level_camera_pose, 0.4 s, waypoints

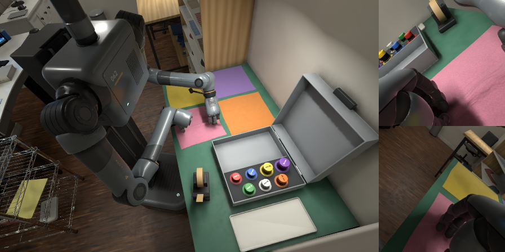R -149 823 601, 0 100 0, -21 0 98, 41, tips 16 18 124, 26 75 124, 6 76 124, -13 41 66. L 9 824 631, 0 100 0, -22 0 98, 3, tips 19 -43 118, 25 -64 123, 6 -62 121, -13 -40 63. Base. Camera 1599, -11 80 59, 99 13 0
R463706400500600500479500598041t500500500i500500500m500500500r500500500 L502706408500600500478500598003t500500500i500500500m500500500r500500500 B500500500

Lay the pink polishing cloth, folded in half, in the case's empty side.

R463706400500600500480500598038t501502500m500499500 L502706408500600500477500597012t498508506i500501502m500500504r500500504
